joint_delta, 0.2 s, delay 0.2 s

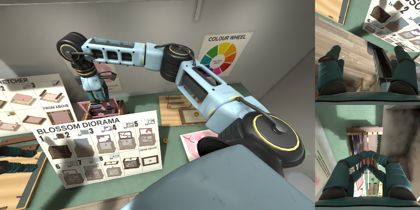R joints 92 16 -83 73 -89 98 85, 529 -48 1030, -2 1 -100, -88 47 2, 0, tips 19 -4 129, 19 7 130, -19 7 130, -19 -4 130. L joints 103 64 -72 128 -66 109 -21, 338 218 1125, 0 0 -100, 0 -100 0, 112, tips 19 66 131, 19 -66 131, -19 -66 131, -19 66 131. Torso joints 707. Base. Head -36 51. Camera 115 -44 1401, 51 -38 -77, -59 -80 0

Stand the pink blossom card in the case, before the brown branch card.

R444510470518463437503500t500521487i500462469m500462467r500538467 B500500500
